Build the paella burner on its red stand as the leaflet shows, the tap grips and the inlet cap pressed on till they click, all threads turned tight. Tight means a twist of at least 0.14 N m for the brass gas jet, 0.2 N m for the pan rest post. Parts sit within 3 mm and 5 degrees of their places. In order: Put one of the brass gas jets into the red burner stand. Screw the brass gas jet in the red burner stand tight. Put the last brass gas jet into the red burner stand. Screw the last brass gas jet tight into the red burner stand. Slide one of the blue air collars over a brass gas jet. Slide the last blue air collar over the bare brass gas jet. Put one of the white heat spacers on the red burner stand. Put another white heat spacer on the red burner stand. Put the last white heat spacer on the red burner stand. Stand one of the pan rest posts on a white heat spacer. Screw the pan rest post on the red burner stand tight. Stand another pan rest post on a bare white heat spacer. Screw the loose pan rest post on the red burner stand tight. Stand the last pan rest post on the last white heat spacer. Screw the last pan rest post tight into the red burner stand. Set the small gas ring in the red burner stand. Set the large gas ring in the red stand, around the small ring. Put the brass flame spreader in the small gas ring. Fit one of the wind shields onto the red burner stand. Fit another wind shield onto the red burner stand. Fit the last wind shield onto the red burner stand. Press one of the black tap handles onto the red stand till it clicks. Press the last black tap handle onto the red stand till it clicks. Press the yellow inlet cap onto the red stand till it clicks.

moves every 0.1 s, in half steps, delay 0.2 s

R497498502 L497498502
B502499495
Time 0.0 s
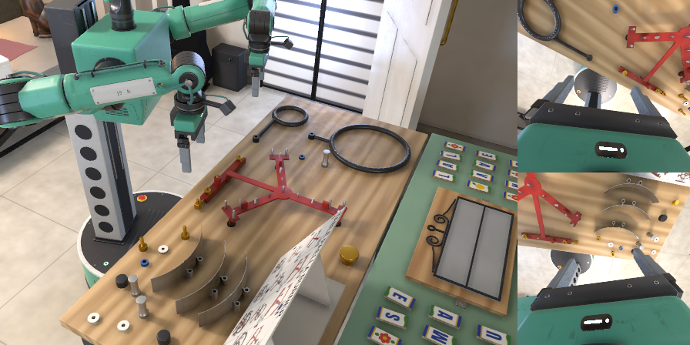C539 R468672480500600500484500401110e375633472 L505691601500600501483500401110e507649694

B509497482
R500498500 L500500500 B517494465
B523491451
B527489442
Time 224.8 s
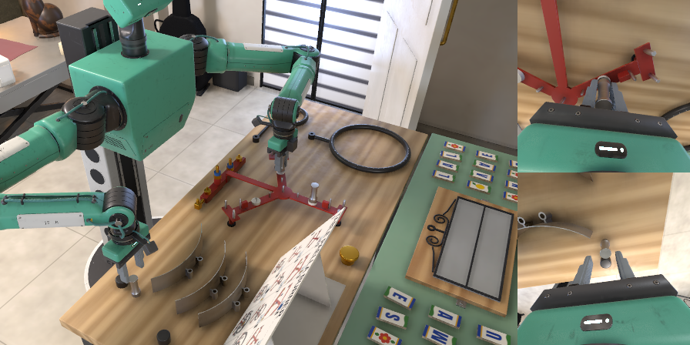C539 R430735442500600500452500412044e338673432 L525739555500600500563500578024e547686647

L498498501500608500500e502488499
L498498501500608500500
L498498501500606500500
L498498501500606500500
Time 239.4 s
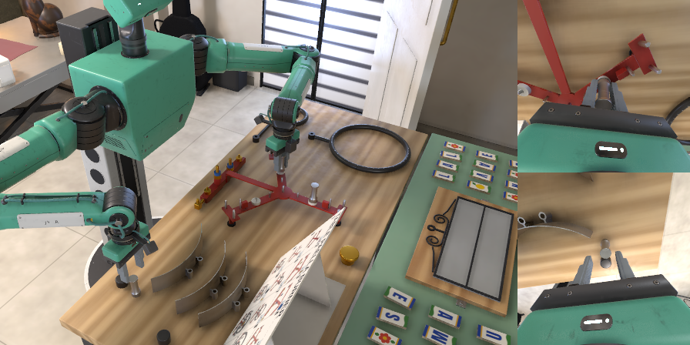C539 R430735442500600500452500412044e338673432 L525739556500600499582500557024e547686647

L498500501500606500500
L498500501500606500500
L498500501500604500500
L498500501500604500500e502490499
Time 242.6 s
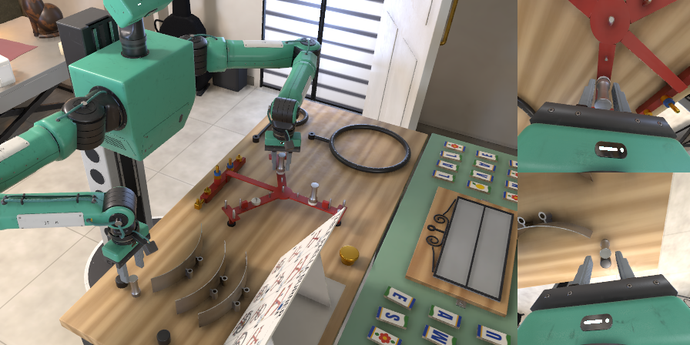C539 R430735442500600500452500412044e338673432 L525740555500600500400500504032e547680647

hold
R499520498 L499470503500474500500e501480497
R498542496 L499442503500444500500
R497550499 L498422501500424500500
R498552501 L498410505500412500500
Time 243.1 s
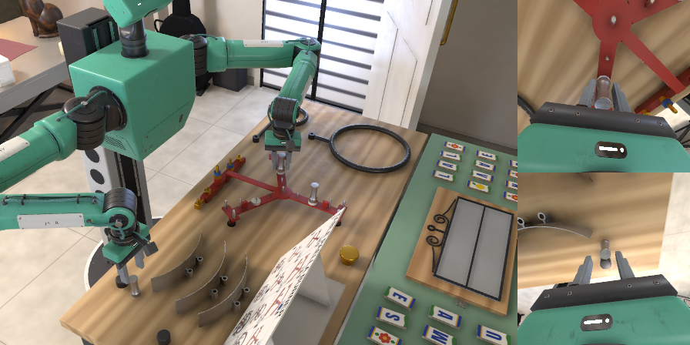C539 R430739441500600500452500412044e338673431 L525735555500600500400500490032e547676647

R499546503 L500412525500406500500e494454523
R499536503 L501426547498404501508e486456546
R499524503 L501450570498406501500
R499518503 L503472589501406502500
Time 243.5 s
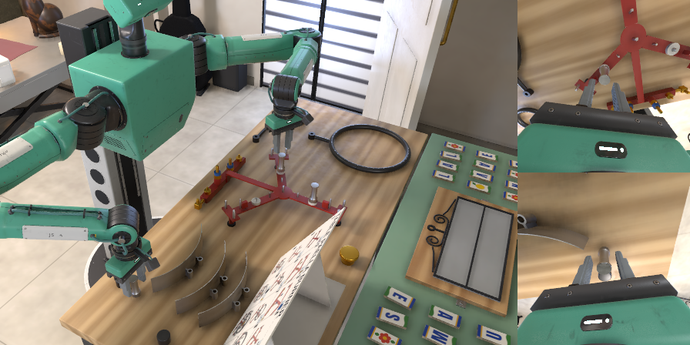C539 R430749441500600500452500412044e340673431 L525719557500600500423500436032e547669649

L503488598501404502500
L502498597500404500500
L502504597500404500500e448504601
L504506596501406502500
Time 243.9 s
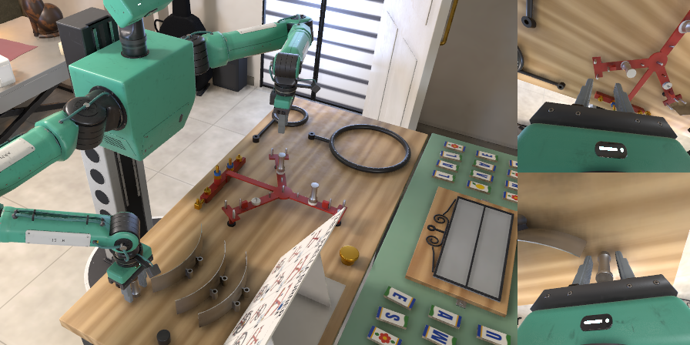C539 R430753441500600500452500412044e341674430 L526712575500600500485500401040e540666668

L504506596501406502500
L503506598500406500500
L502506597500406500500
L502506597500406500500
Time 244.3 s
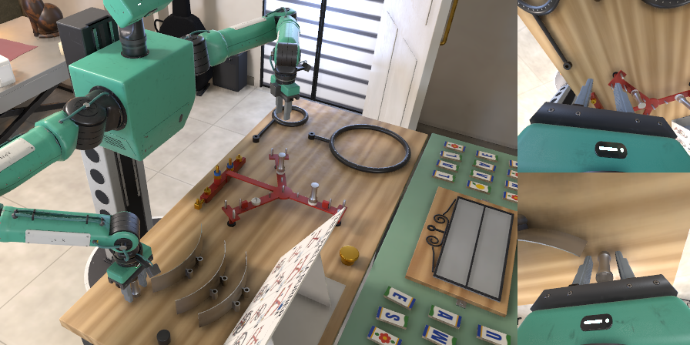C539 R430753441500600500452500412044e341674430 L527713596500600500556500417040e527668690

L503506594501406502500
L504506596501404502500
L502510597500406500500
L501516595502406499500
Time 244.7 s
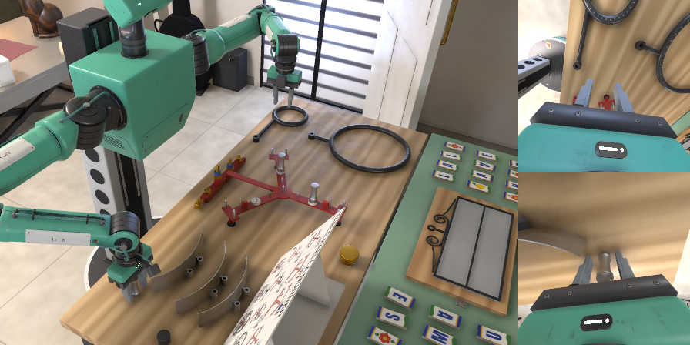C539 R430753441500600500452500412044e341674430 L528715618500600499597500475040e508673709

R498500501 L503528589503406501500e408518540
Re500502500 L502542579500410500500e417520531
L503558555500422500500e440512519
L500568530500442500500
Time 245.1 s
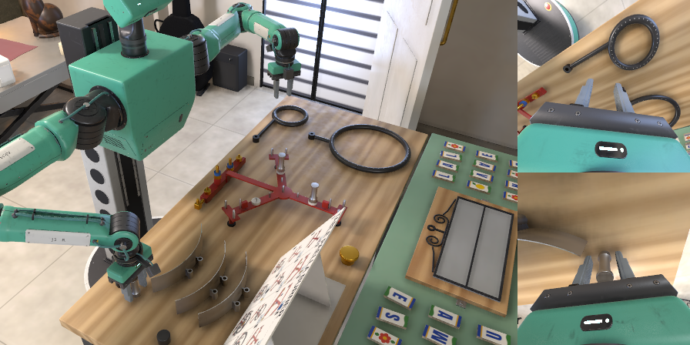C539 R430753441500600500452500412044e341675430 L529719639500600500589500546040e486676721

L499562512502470499500
L497542504502490499500
L498520501
hold
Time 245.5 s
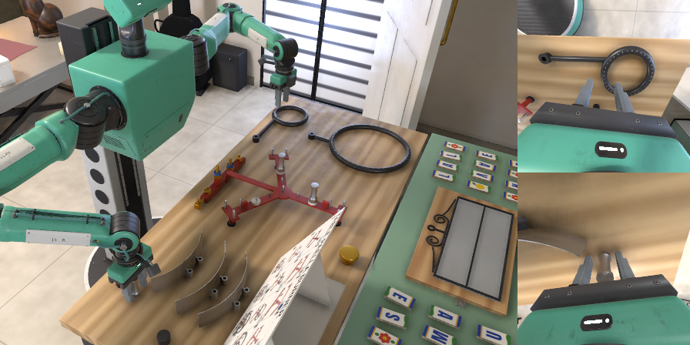C539 R430753441500600500452500412044e341674430 L530734647500600500559500581040e476677724

hold
L498498501
R498498501500500500460
R498498501500500500460
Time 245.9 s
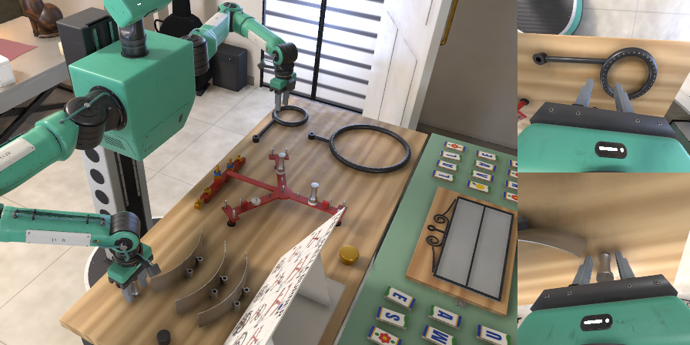C539 R430753441500600500452500412044e341674430 L530735647500600500559500581040e476677724

R498498501500500500468
hold
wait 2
R500474500
R500448500
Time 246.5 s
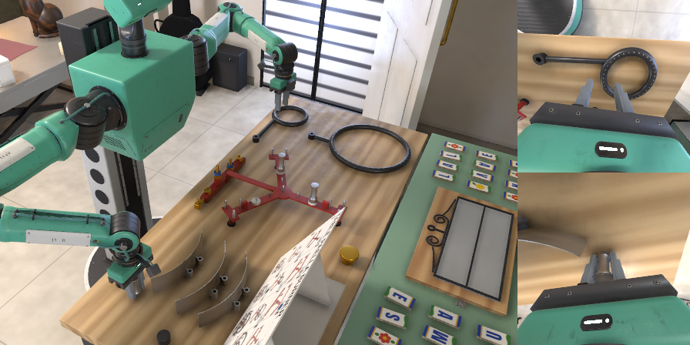C539 R430753441500600500452500412024e341674430 L530735647500600500559500581040e476677724

R498424501
R500408504498494501500
R518410520498468501500
R537424539500440500500
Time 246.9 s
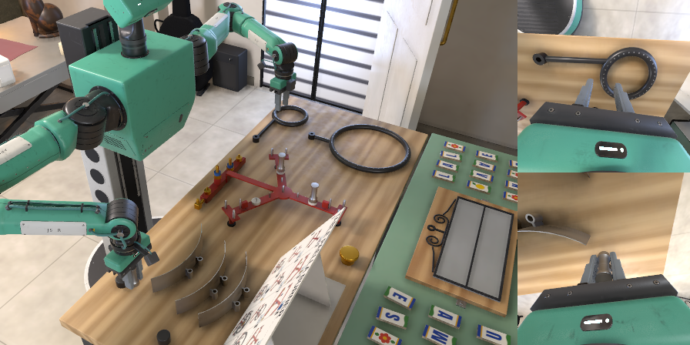C539 R430741441500600500452500412024e339673431 L530735647500600500559500581040e476677724

R555446556501428502500
R567468566501428502500e600522453
R571482573500428500500e616518458
R570490576500428500500e619514463
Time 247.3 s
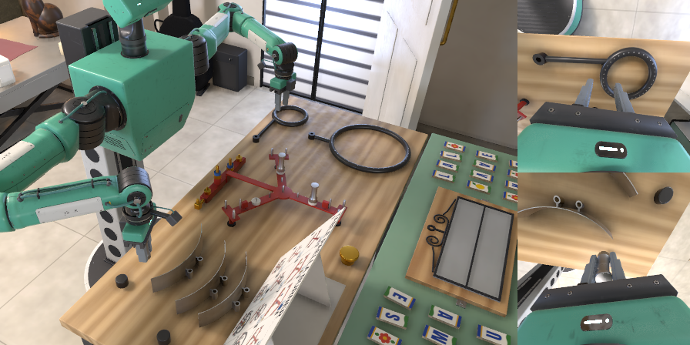C539 R439726451500600500495500400024e348675426 L530735647500600500559500581040e476677724

R570494576500426500500e629518474
R572494575500428500500
R572498575502428499500
R572498575502428499500
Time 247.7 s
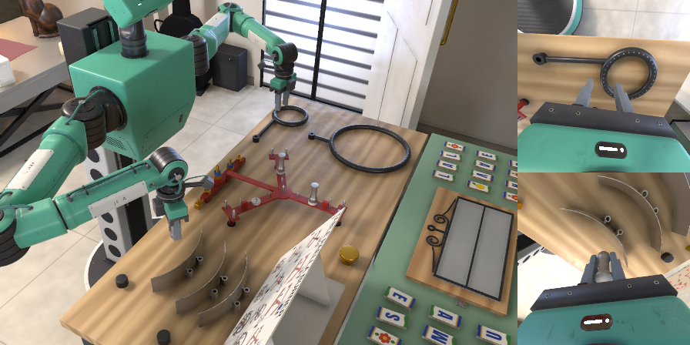C539 R456724467500600499549500413024e375679418 L530735647500600500559500581040e476677724

R571496573500428500500
R571496573500428500500
R571496573500428500500e619504527
R569498574500428500500e614500534
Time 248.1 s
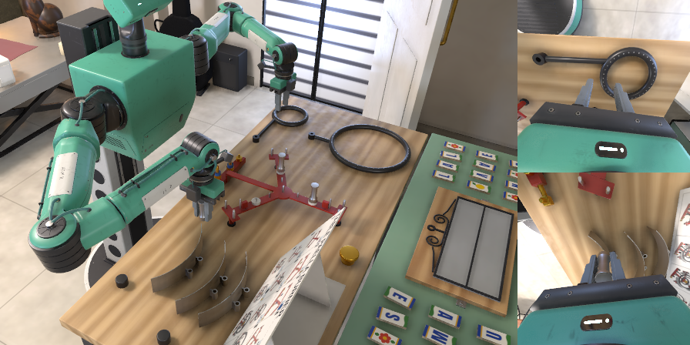C539 R472724484499600500588500453024e405683419 L530735647500600500559500581040e476677724

R570498576500428500500e610498540
R571498573502428499500
R571504573502428499500
R568510570499430498500
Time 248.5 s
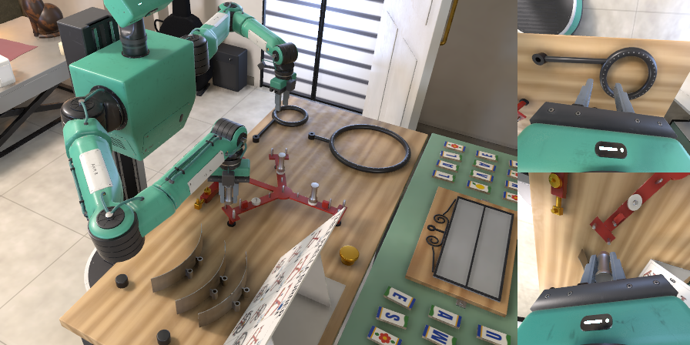C539 R489724500499600499600501507024e431684427 L530736647500600500559500581040e476677724

R558524562499434498500
R547536550502442499500
R527540529502458499500
R508536507502478499500
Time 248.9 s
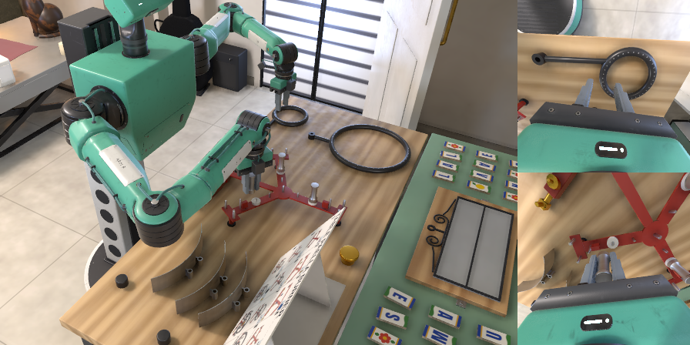C539 R504730517499600499580501560024e454686441 L530736647500600500559500581040e476677724

R499520498502492499500
hold
hold
hold
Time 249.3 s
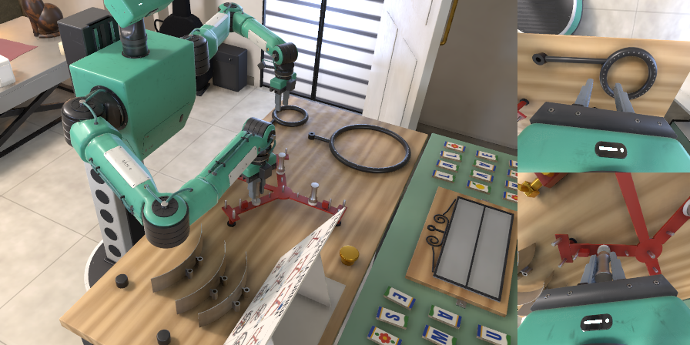C539 R506735518500600500573500569024e454689442 L530735647500600500559500581040e476677724

hold
hold
R495498496
hold
hold
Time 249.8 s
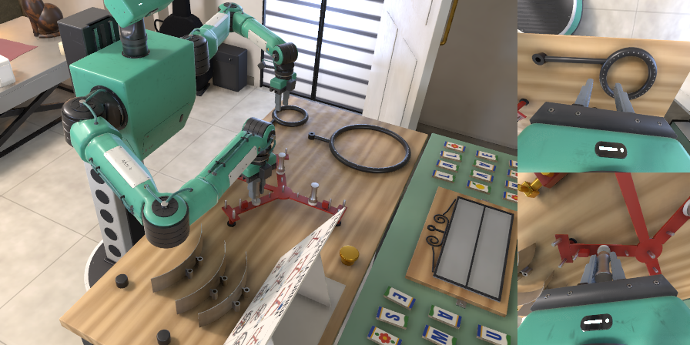C539 R506735518500600500573500568024e454689442 L530736647500600500559500581040e476677724

hold
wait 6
R500502500
R501504502
R498506501
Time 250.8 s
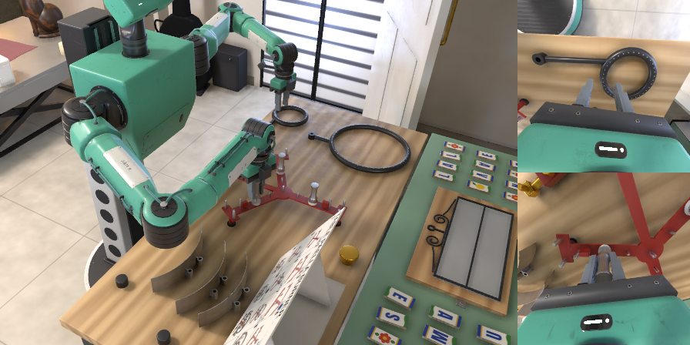C539 R506735517500600500573500568024e454689442 L530736647500600500559500581040e476677724

R497506499
R497506499
R497504499
R497506499
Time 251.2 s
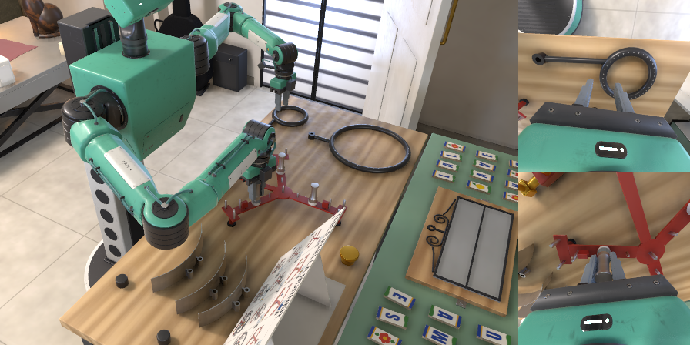C539 R506737518500600500573500568024e454690442 L530736647500600500559500581040e476677724

R497504499
hold
hold
R497498499497516499500
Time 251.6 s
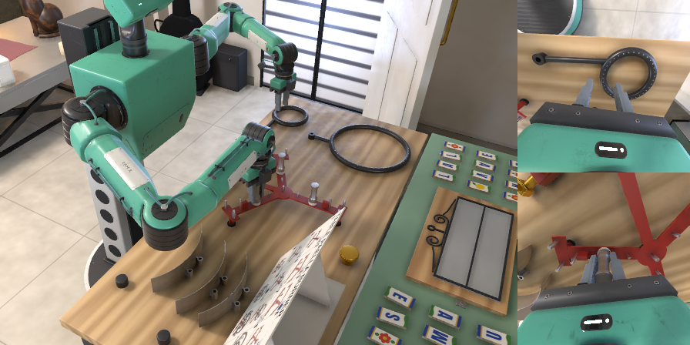C539 R506738518500600500573500568024e453691442 L530736647500600500559500581040e476677724

R497500499499554498500
R497502499499582498500
R497502499499590498500
R496502500499590498500
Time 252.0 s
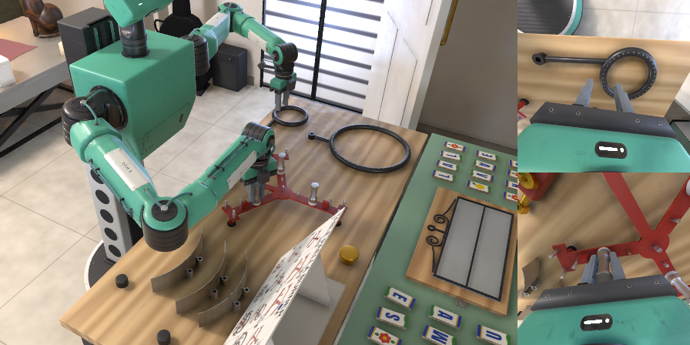C539 R506738518500600500589500546024e453692442 L530736647500600500559500581040e476677724

R496500502499590498500
R496500502501592497500
R496500502501592497500
R496500502501592497500
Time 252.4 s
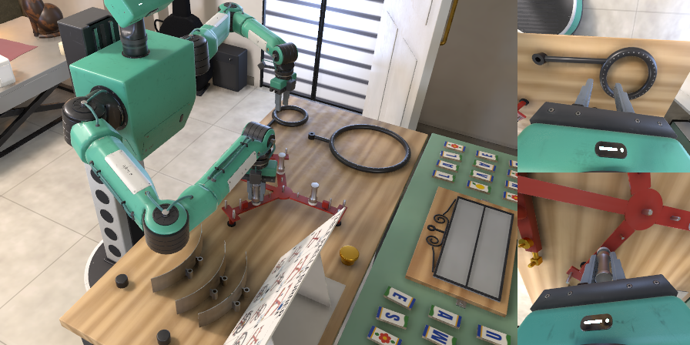C539 R506738517500600499598500478024e454695443 L530736647500600500559500581040e476677724

R496500502500592496500
R496500505500590496500
R496500505500590496500
R496500505500590496500
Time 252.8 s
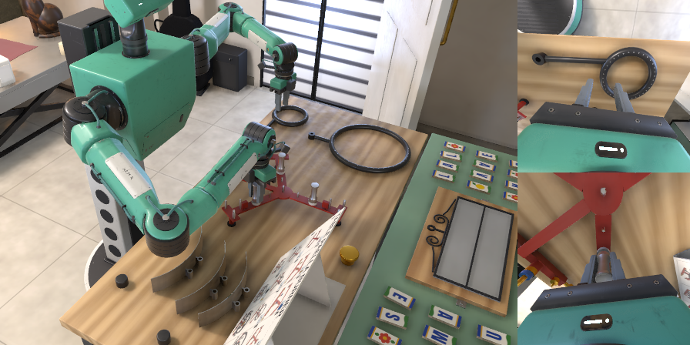C539 R506738517499600500560501420024e453699444 L530736647500600500559500581040e476677724

R496500505498590496500
R497498504498592496500
R498500505497592495500
R498500505497590495500
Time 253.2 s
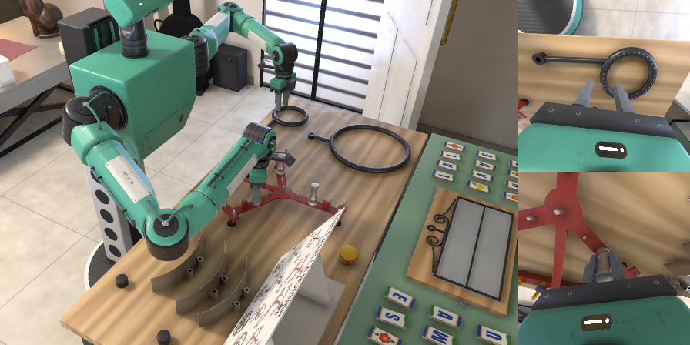C539 R506739517499600501495501400024e453704445 L530736647500600500559500581040e476677724

R498500505496590497500
R498498505497590499500
R498500505499590498500
R498500505499590498500
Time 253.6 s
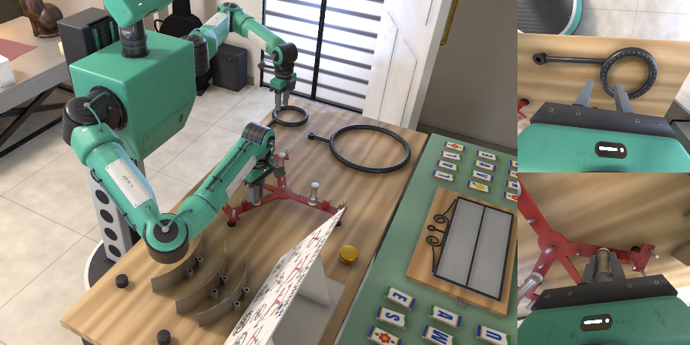C539 R506739517500600501431500428024e452709447 L530735647500600500559500581040e476677724

R498500505499592498500
R498500505499592498500
R499498507499590498500
R501498506501578497500
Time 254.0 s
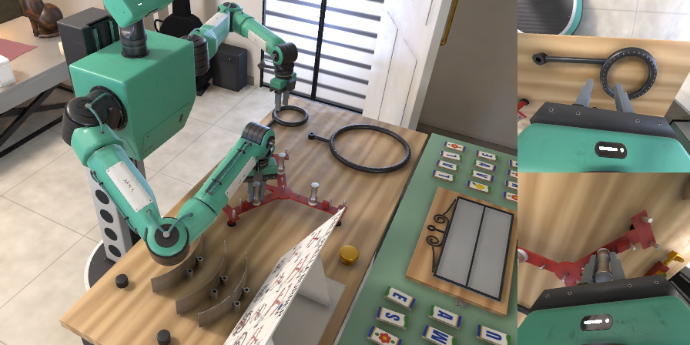C539 R506739517500600500401500490024e452714449 L530735647500600500559500581040e476677724

R501498506501544497500
hold
hold
R501498506504500498510e499490494
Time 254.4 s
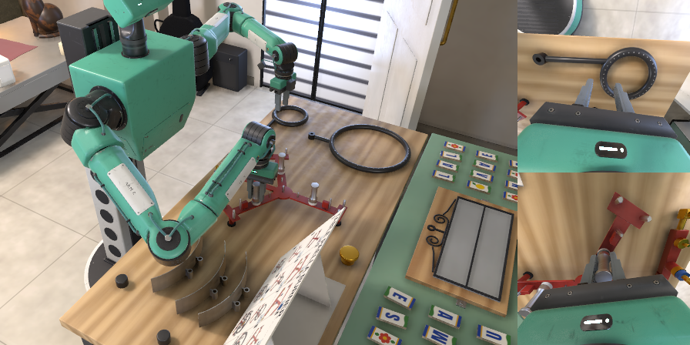C539 R506739517499600499406500535024e452719452 L530735647500600500559500581040e476677724

R501498506504492498508e501474486
R499498503501454497500e506428465
R496496497500414500500e509380450
R495496496501396502500e508394464
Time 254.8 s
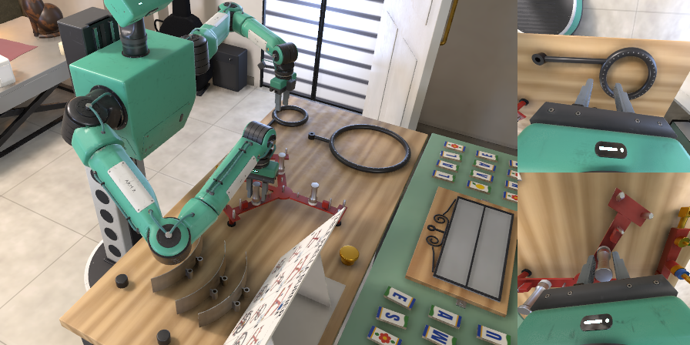C539 R506739519500600500404500527032e453716451 L530736647500600500559500581040e476677724

R495496496501392502500
R496498497501392502500
R497498499501394502500
R498498501501394502500
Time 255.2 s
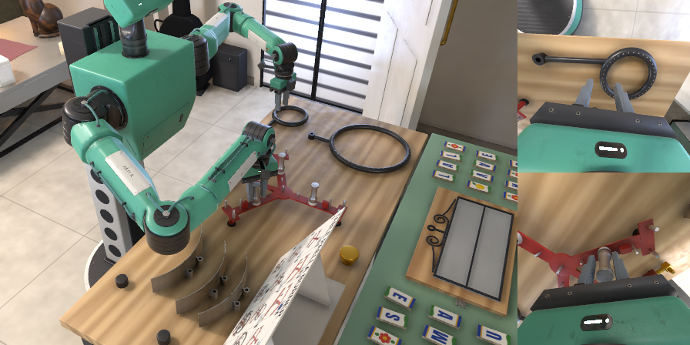C539 R506738518500600499412500452032e454697444 L530736647500600500559500581040e476677724

R498498501499394503500e503482496
R497500499498394501500
R497498499500394500500
R497498499501392502500
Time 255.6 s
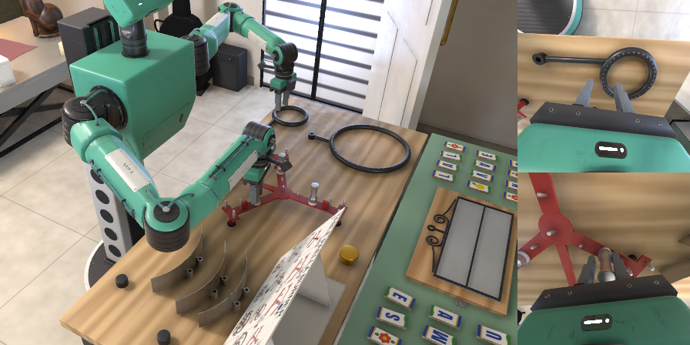C539 R506738518500600499475499403032e454694443 L530735647500600500559500581040e476677724

R497498499499392503500
R497498499499394503500e505482502
R498498501501394502500
R499498498500394500500
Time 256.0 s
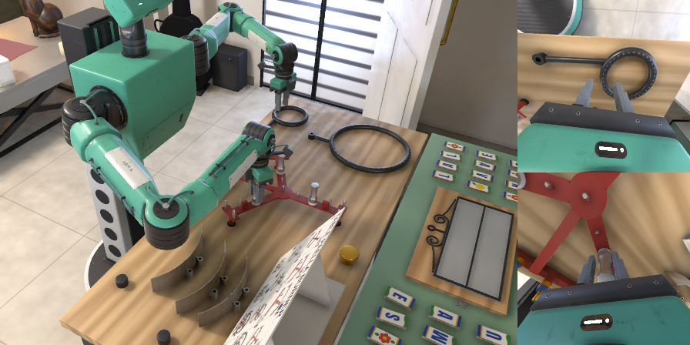C539 R506738518500600500562500422032e454690442 L530736647500600500559500581040e476677724

R497500499498394501500
R497498499499394503500
R497498499501394502500e503484501
R497498499501394502500
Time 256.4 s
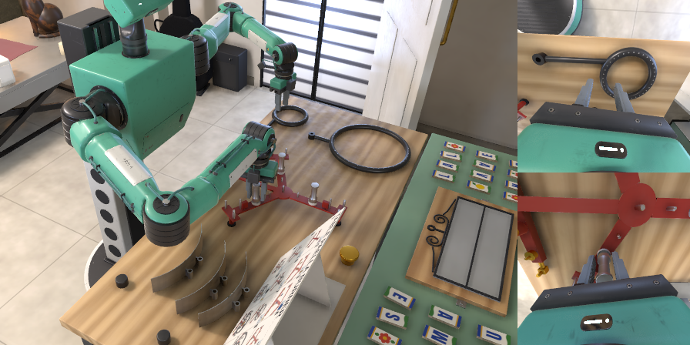C539 R506738518500600499598500482032e455688442 L530736647500600500559500581040e476677724

R497498499500394500500
R497498499500394500500
R497498499499394503500
R498498501499394503500
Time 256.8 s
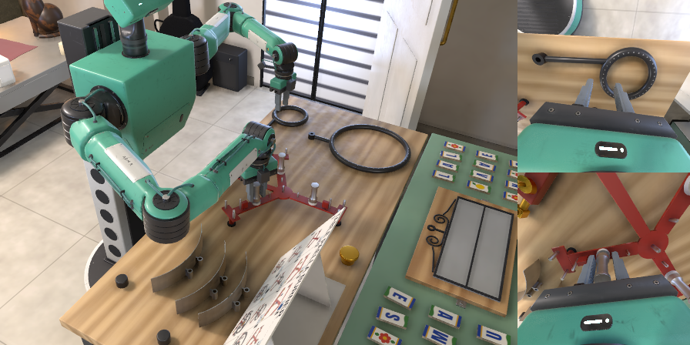C539 R506738518500600500574500567032e455685442 L530736647500600500559500581040e476677724

R498500501501394502500
R497500499501392502500e499490498
R497498499501398502500 Le504504498
R498498501500420500500
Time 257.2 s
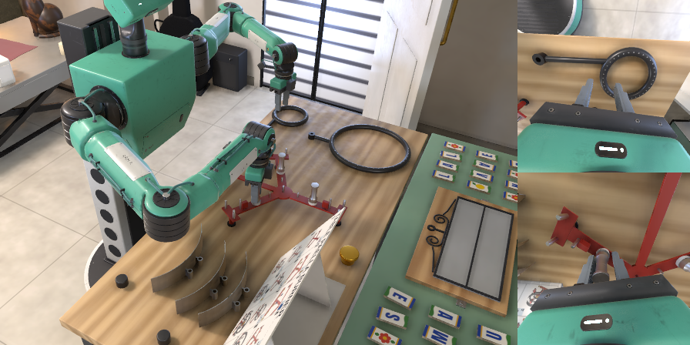C539 R506738518500600500501500600032e455683442 L530735647500600500559500581040e476676724

R497500499500446500500
R497498499500472500500
R497498499
hold
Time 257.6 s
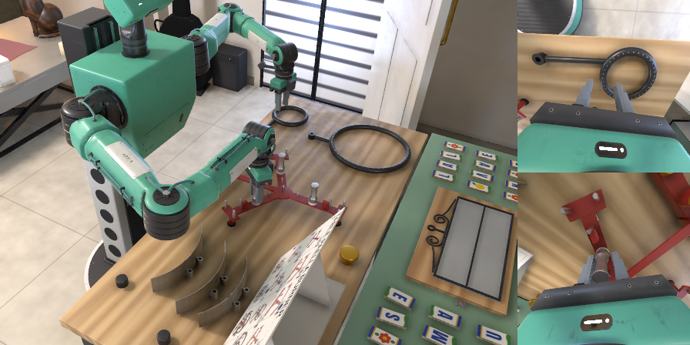C539 R506738519500600500459500591032e455683442 L530735647500600500559500581040e476678724

R497498499500500500485
hold
R496498502
hold
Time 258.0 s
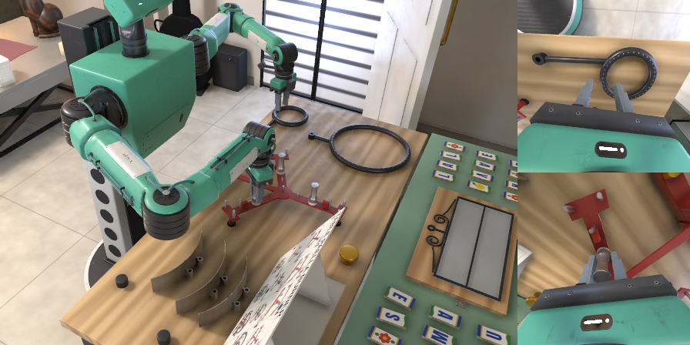C539 R506738518500600500458500591024e455683442 L530736647500600500559500581040e476677724

R496498505499508498500
R496498505499546498500e505498504
R496498505499588498490
R496498505499606498500
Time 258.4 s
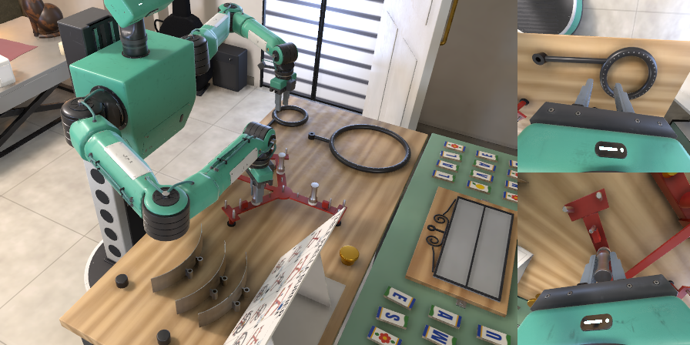C539 R506738518500600500472500596024e455682442 L530735647500600500559500581040e476677724

R496498505498608496500
R497498506498610496500e505504504
R497498506498610496500
R497498506498608496500
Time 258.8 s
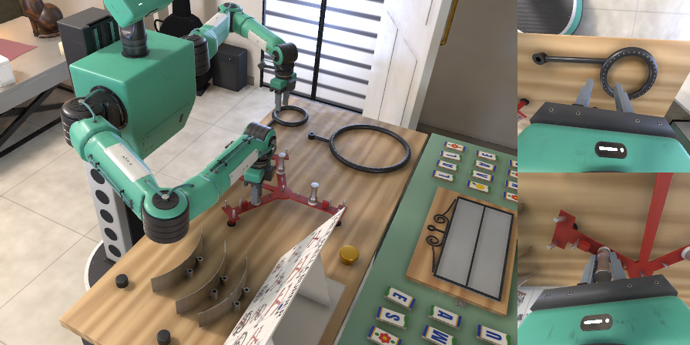C539 R506738518499600500542500591024e454684442 L530735647500600500559500581040e476677724

R498498508499608498500
R498498508499608498500
R499498510501610497500e507508508
R499498510501610497500e501510502
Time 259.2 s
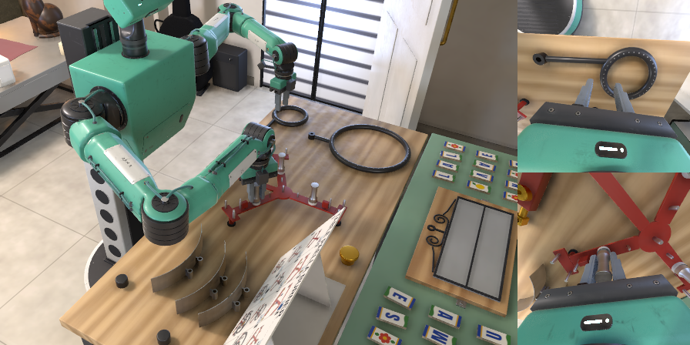C539 R506738517500600499595500531024e454686442 L530735647500600500559500581040e476678724

R499498510503610496500e503512505
R500498509503610496500e502512504
R500498509503610496500e498516501
R502498508502610495500e498518501
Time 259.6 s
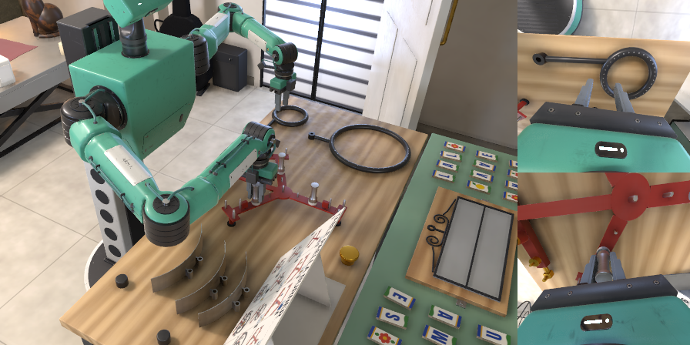C539 R506738517499600498581500442024e455688442 L530735647500600500559500581040e476677724

R502498508501608493500e498516501
R502498508501610493500e499516503
R502498508499608494500e503512505
R502498508499610494500e503514505
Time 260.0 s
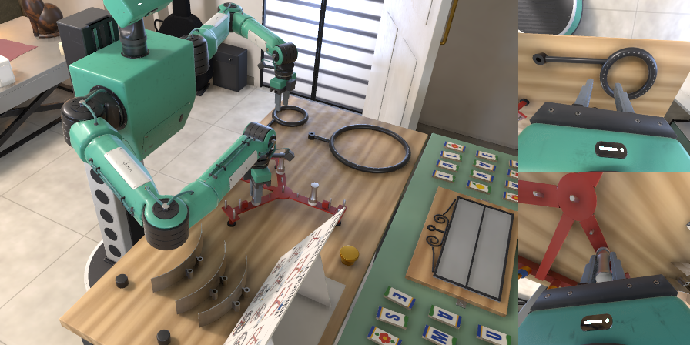C539 R506739518498600500511500401024e454692443 L530735647500600500559500581040e476677724

R501498506497610495500e503514505
R501498506497608495500
R501498506498610496500
R501498506498610496500
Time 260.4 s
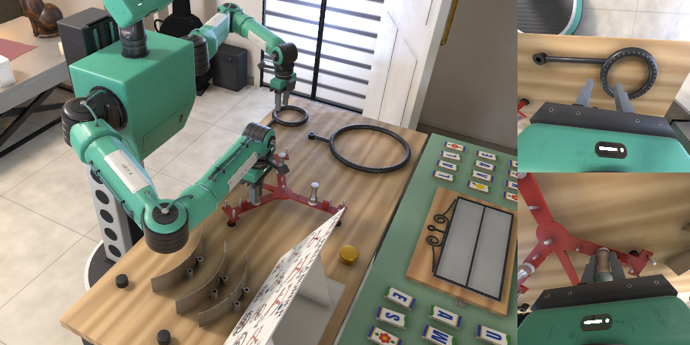C539 R506739518499600501442500418024e454694443 L530735647500600500559500581040e476678724

R501498506498610496500e505512509
R501498506499610498500
R501498506501604497500
R501498506501580497500
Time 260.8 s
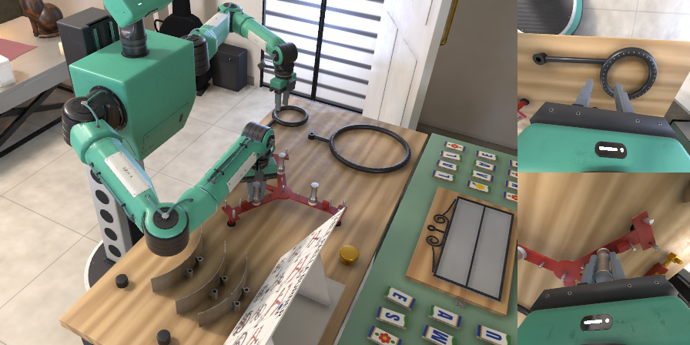C539 R506739518500600499401500488024e454698444 L530735647500600500559500581040e476677724

R501498506501552497500
R499498507501528497500
hold
hold
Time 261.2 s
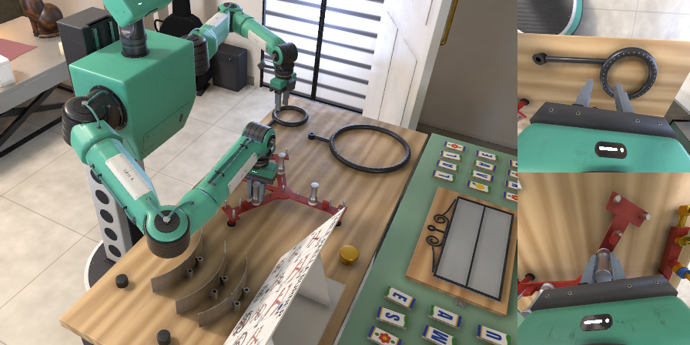C539 R506739518499600499408500540024e454701445 L530735647500600500559500581040e476677724

R498498501500500500500
hold
hold
hold
R497498499
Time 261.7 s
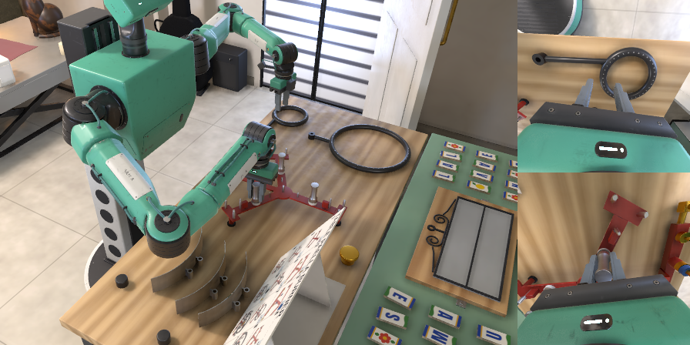C539 R506739518499600499409500541024e454701445 L530736647500600500559500581040e476677724

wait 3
R497498499500500500510
R498498501502500499508
R500498504
R500498504502472499500
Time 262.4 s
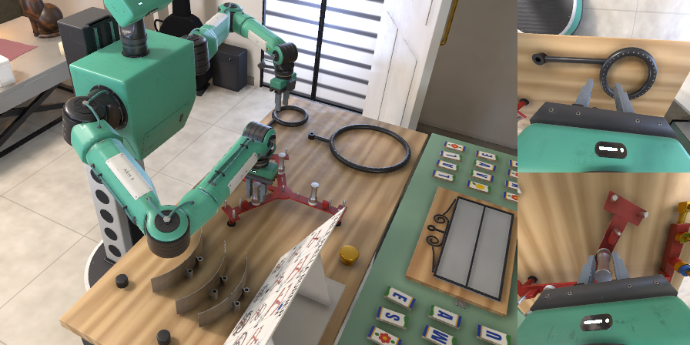C539 R506739518499600499409499541033e454701445 L530736647500600500559500581040e476677724

R499496503502428499500
R497496499500400500500
R496498497498394501500
R497500499501394502500
